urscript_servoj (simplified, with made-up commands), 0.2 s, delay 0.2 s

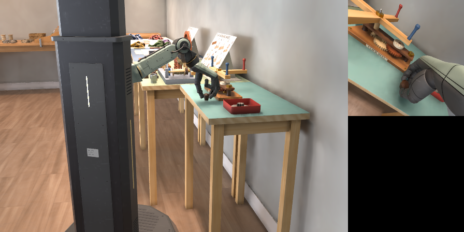R joints 50 -10 125 -9 -79 14, 333 -328 837, 0 0 -100, 41 -91 0, 20, tips 20 37 148, 31 77 150, 8 75 149, -13 50 69. Torso joints 650. Base. Camera -1243 -601 1216, 92 25 -29, 26 -97 -1
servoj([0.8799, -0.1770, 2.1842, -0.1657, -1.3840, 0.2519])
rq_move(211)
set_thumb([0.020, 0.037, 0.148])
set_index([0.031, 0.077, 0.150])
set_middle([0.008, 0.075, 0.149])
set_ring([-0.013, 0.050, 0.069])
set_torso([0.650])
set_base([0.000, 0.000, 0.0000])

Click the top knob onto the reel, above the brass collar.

servoj([0.8032, -0.0583, 2.2347, -0.2074, -1.5636, 0.2857])
rq_move(244)
set_thumb([0.023, 0.057, 0.141])
set_index([0.029, 0.065, 0.147])
set_middle([0.008, 0.066, 0.146])
set_ring([-0.013, 0.052, 0.068])
